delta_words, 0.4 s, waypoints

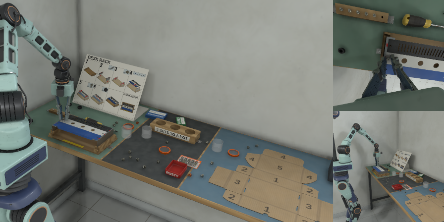R -439 870 1571, 0 100 0, 100 0 -1, 17. Base. Camera 962, 4 45 89, 100 -9 0

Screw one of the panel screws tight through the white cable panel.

R right 0 ccw 38 close 1 B500500500
